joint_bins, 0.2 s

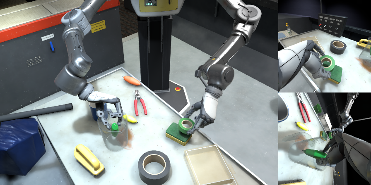R joints 67 41 -50 48 115 -67 -116, 836 -250 132, 54 19 -82, -35 94 -1, 11, tips 15 30 134, 17 68 135, 7 47 77, -11 44 69. L joints 67 35 -80 71 57 -23 80, 827 35 86, 0 -61 -79, -100 0 0, 41, tips 12 -10 134, 17 -86 135, 7 -48 67, -11 -46 60. Torso joints 712. Camera 1418 -155 796, -75 1 -66, 5 100 -5

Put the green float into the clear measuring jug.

127 128 128 128 128 128 128 32 128 127 128 128 129 128 128 128 128 128 128 128 128 128 128 128 128 128 128 62 128 128 128 128 128 128 128 128 128 128 128 128 128
